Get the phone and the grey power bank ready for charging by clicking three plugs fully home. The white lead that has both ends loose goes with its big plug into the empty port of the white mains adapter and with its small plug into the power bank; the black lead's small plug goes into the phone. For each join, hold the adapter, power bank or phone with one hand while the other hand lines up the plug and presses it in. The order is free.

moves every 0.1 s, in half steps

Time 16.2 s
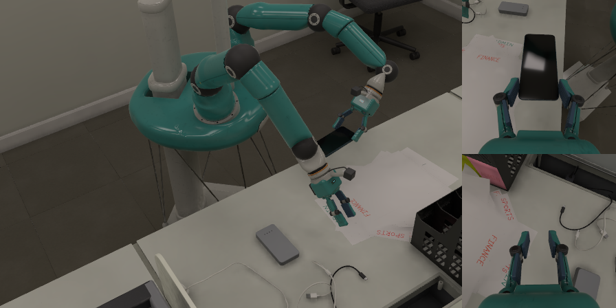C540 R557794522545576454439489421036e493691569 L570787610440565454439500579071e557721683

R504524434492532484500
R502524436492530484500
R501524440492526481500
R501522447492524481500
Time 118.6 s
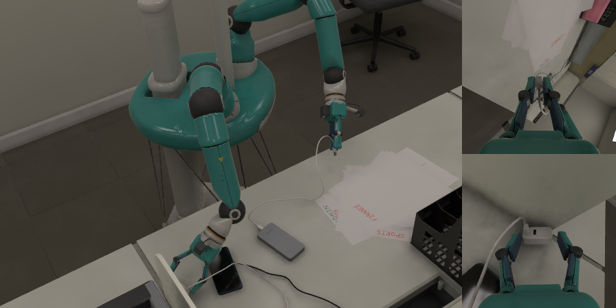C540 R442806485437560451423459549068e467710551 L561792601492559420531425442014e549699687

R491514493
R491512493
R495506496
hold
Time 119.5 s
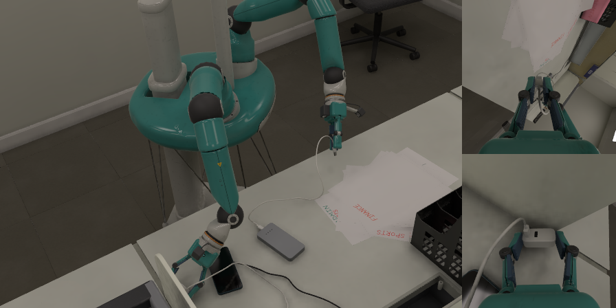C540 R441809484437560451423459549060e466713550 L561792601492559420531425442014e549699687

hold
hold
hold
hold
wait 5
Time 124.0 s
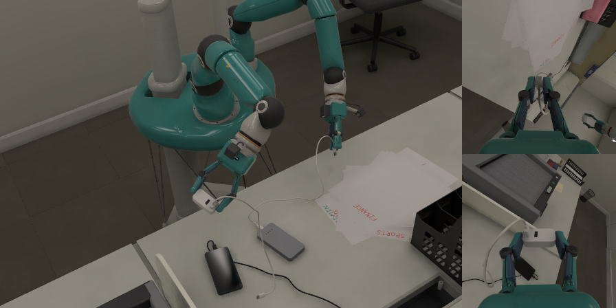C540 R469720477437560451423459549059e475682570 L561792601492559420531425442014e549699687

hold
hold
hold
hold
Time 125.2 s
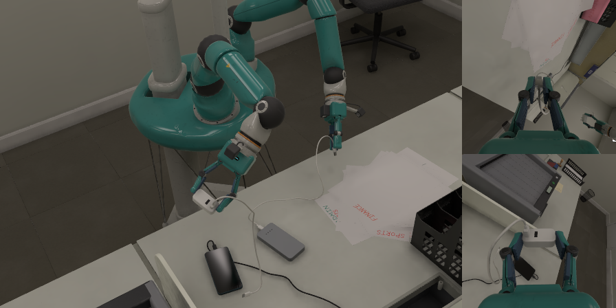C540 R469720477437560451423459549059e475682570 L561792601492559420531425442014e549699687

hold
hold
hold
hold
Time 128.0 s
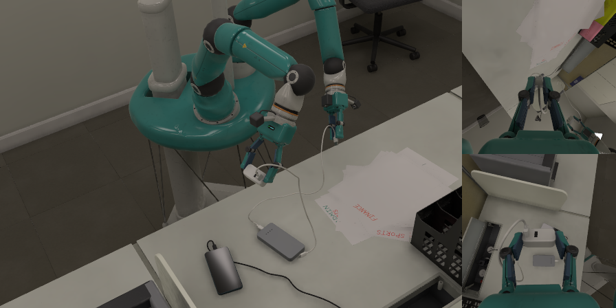C540 R500721499455578457429499571059e479675579 L562787608494559419556435449014e549694693

R573500555492518471500 L502488514500492510500
R573504553494518469500
R573506550494520469500
R570508550492522471500 L498498499500500500500
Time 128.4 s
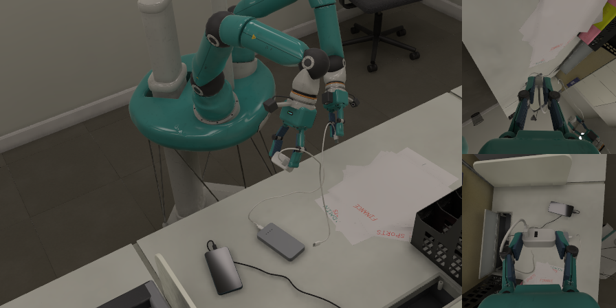C540 R516723511467585458443517580059e481673583 L563786609494558419560437450014e549693695

R569510552495522473500
R563512552499524476500
R556516552500526480500
R552518551501528483500
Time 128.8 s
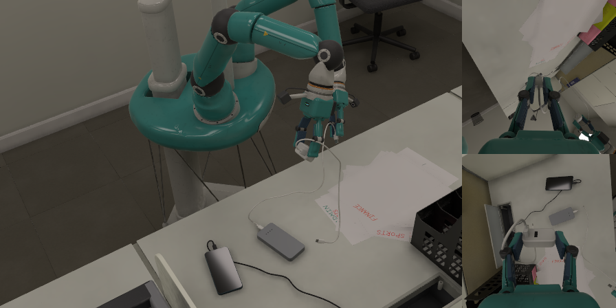C540 R530726523474589462463527589059e485672585 L563786609494558419560437450014e549693695

R550520550502530484500
R548524548504530485500
R545526546504530488500
R544524545504530488500
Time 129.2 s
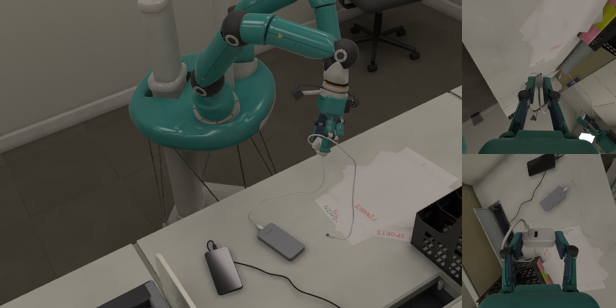C540 R541732534475592471487527595059e491674586 L563786609494558419560437450014e549693695

R545524546504530488500
R545526546506530487500
R544528545504532488500
R542530543503532490500
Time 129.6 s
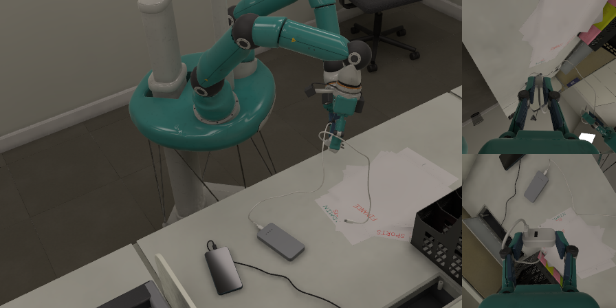C540 R551739544477595479513524596059e498678586 L563786609494558419560437450014e549693695

R538532543503530492500
R533534542504530495500
R528534542504530498500
R523534541504530501500
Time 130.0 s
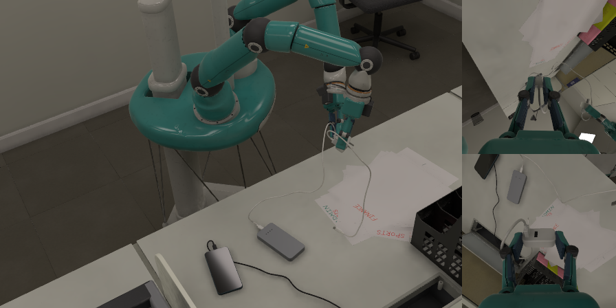C540 R558747553476596487536521591059e505681587 L563786609494558419560437450014e549693695

R522536540503530502500
R522538540502528504500
R519540540503528505500
R517540539503530505500
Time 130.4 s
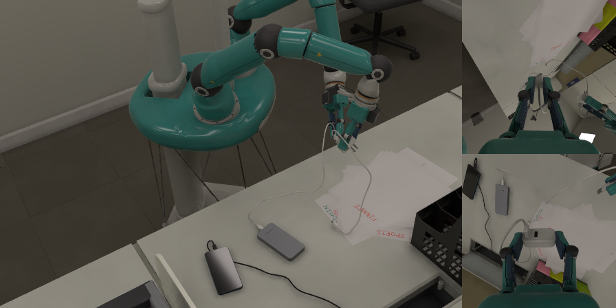C540 R563757562470595496555521581059e512687588 L563786609494558419560437450014e549693695

R519538538502530504500
R520538539502528504500
R519540540505528504500
R519540540503530505500
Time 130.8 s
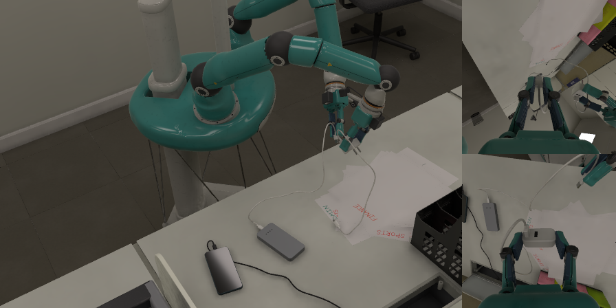C540 R567766571467594505571522567059e519694589 L563786609494558419560437450014e549693695

R517540539503530505500
R516540541504526508500
R513542541504524511500
R509542543503518512500
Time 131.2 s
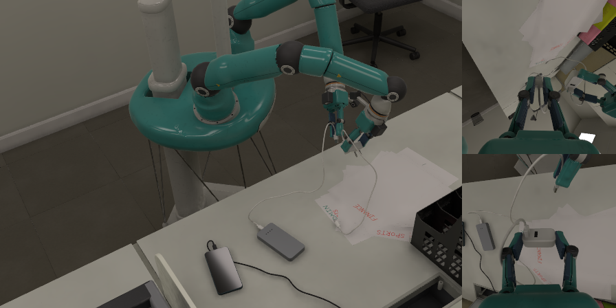C540 R571776580461591514581526552059e526702590 L563786609494558419560437450014e549693695

R503540541502514517500
R499538540502512520500
R498538542504510518500
R493538541502506517500
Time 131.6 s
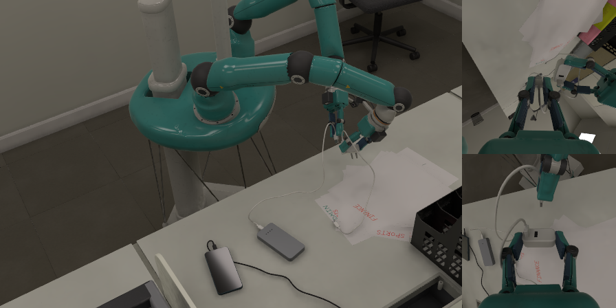C540 R571784588452585519581536546059e532712593 L563786609494558419560437450014e549693695

R489534537503506515500
R482528532503504510500
R477522525
R477516523
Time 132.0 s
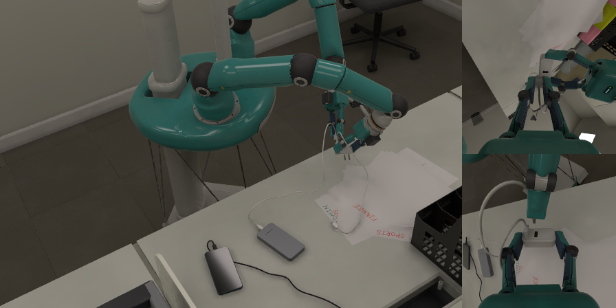C540 R567792596445581521579542545059e534715595 L563786609494558419560437450014e549693695

R480512519
R487506510
hold
hold
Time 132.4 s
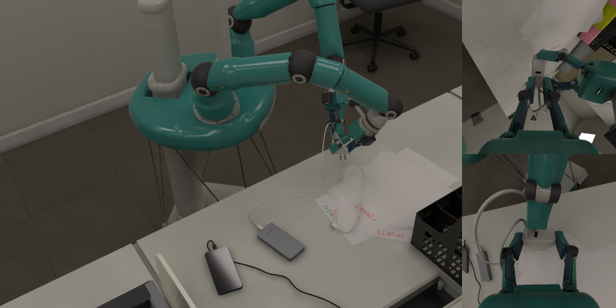C540 R565794598446581521579541545059e533713595 L563786609494558419560437450014e549693695

hold
hold
hold
R499498502
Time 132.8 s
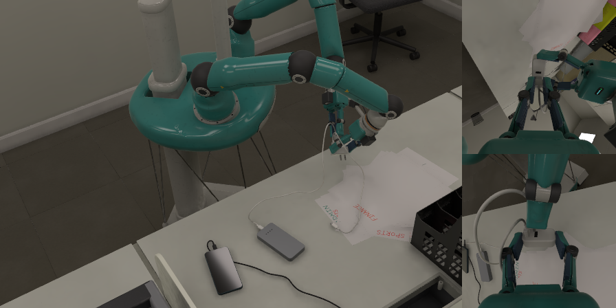C540 R565794598446581521579541545059e533713595 L563786609494558419560437450014e549693695

hold
hold
L499504494501502498500
L501510488501504496500
L501512486501502496500
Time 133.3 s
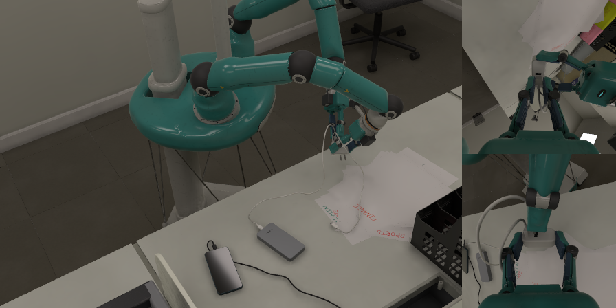C540 R565794598446581521579541545059e533713595 L563788608494559419558437449014e550694693

L500510487
L499506489
L500506490
L500508490
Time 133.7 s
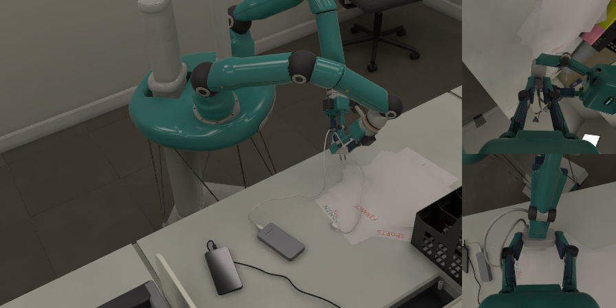C540 R565794598446581521579541545059e533713595 L563790605494559420558437449014e550697691

L500508490
L499508489
L498510486
L500512484
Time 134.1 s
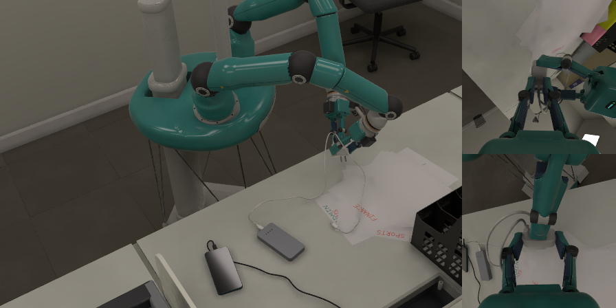C540 R565795597446582520579541545059e533713594 L563792604494559419558436449014e550699689

R498490509503502502500 L499514482
hold
hold
L499510489
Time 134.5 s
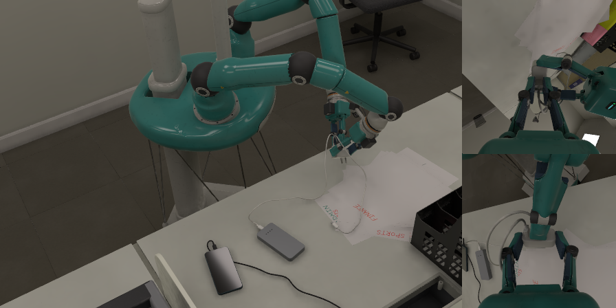C540 R565795596447582520580541544059e533713594 L563792603494559419558436449014e551699689

hold
hold
L498504493
L498500499
L499496502
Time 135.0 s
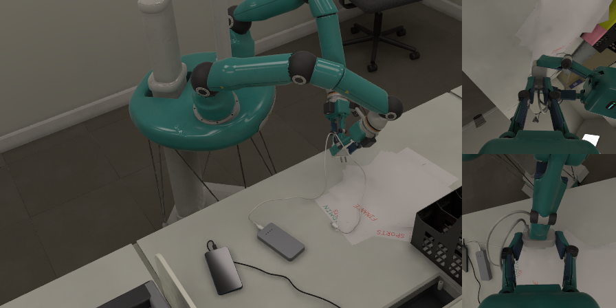C540 R565795597446582520580541545059e533713594 L563792604494559420558436449014e550699689

R497490510 L498494503
L498492506
L498490506
L499492504
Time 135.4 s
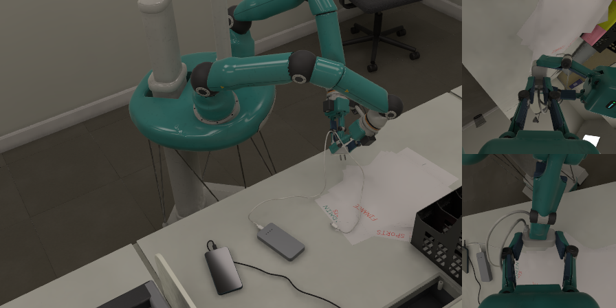C540 R565794598446581521579541545059e533713595 L563791605494560420558437448014e550697690

hold
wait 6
L499494502498500499512
hold
hold
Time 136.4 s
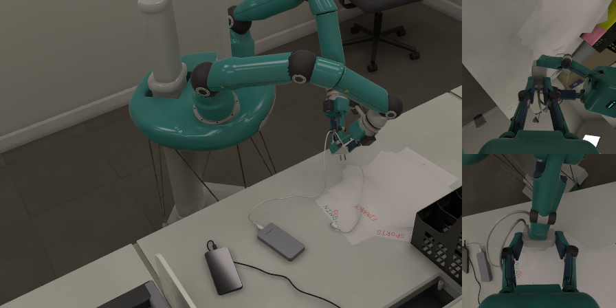C540 R565794598446581521579541545059e533713595 L563791605494560420558437449014e550697690

hold
L500496503
hold
L502496507
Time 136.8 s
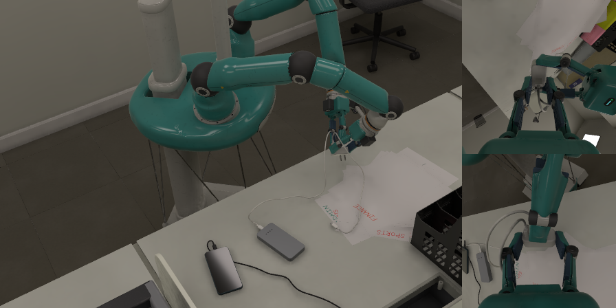C540 R565794598446581522579541545059e533713595 L563790605494559420558436449026e550697691

L509492520
L517484534500500500514
L515474542
R507490495 L510464549
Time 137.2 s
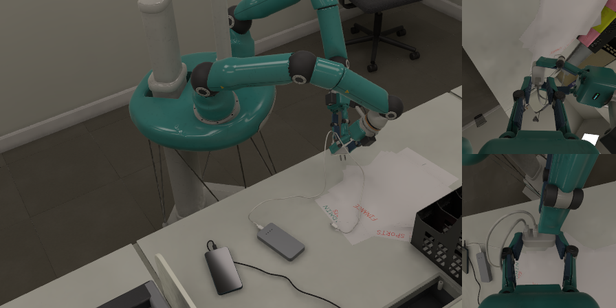C540 R565794598446581522579541545059e533713595 L566787612494559420558436449032e551694697

R519480482 L508454557
R526468470500498497500 L509450560
R522458459499496492500 L508454555
R516448451497494485500 L505462545
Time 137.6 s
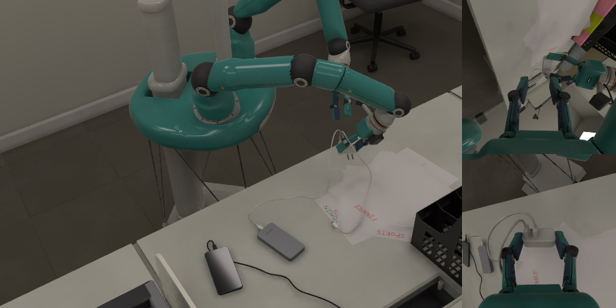C540 R570788592448583521580539546059e534715594 L568777624494559420558436449040e549686709

R507442447496490476500 L502470532
R499440446495486473500 L500480520
R492438445496482476500 L501490508
R487440446496476482500
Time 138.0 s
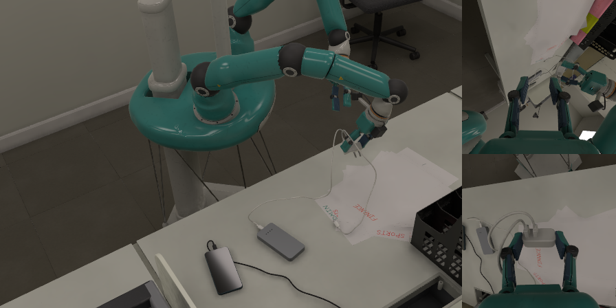C540 R571775580462591514581526553059e526702590 L569773629494559420558436449040e547682714

R480444451494470488500 L500498500
R478446454496468492500
R476448456497468495500
R475450457497468495500
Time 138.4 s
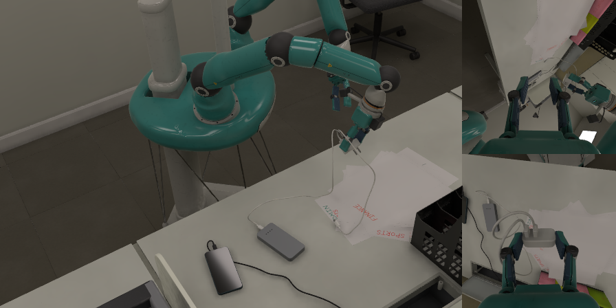C540 R566764569467594503568521570059e518693588 L569773629494559420558436449040e547683714

R477450459497466495500
R475450457497466495500
R475450457495468493500
R476450456497468495500
